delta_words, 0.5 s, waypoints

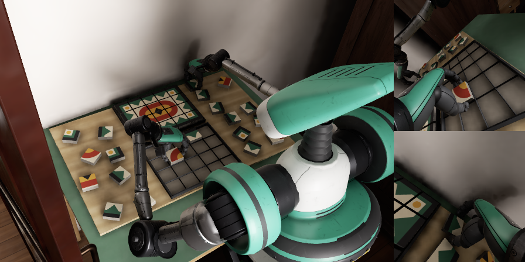R 60 1039 1260, -5 100 6, -55 -8 83, 57, tips 15 11 125, 24 83 125, 6 83 125, -10 40 66, -22 39 60. L -4 1036 867, 7 100 5, -85 8 -52, 45, tips 15 -16 125, 24 -76 125, 6 -76 125, -10 -42 56, -22 -42 51. Base. Camera 1070, 5 72 69, 100 -7 0

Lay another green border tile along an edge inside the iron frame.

R right 1 down 6 tipaway 0 close 10t500505500i500495500m500495500r500500500l500500500 L right 0 tipaway 0 close 14t499500500i500501500m500501500r499500500l500500500 B500500500
